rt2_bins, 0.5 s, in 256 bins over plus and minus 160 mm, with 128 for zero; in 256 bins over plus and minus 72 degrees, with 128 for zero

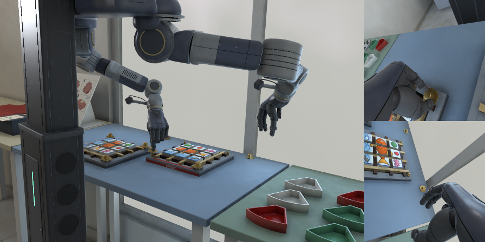R 545 -248 174, 0 -1 -100, 50 87 -1, 50, tips 15 14 125, 24 78 125, 7 79 126, -10 40 66, -21 39 60. L 345 129 60, -2 -1 -100, 50 86 -1, 5, tips 15 -33 124, 16 -61 125, 6 -44 66, -10 -42 58, -22 -41 52. Base. Camera -534 -953 491, 67 71 -23, 73 -68 2

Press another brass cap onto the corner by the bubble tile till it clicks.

0 128 128 128 128 128 128 123 128 128 128 128 128 128 128 128 128 128 128 128 128 128 128 129 129 123 128 129 128 255 128 128 128 128 128 128 128 128 128 128 128 128 128 128 128 128 128 128
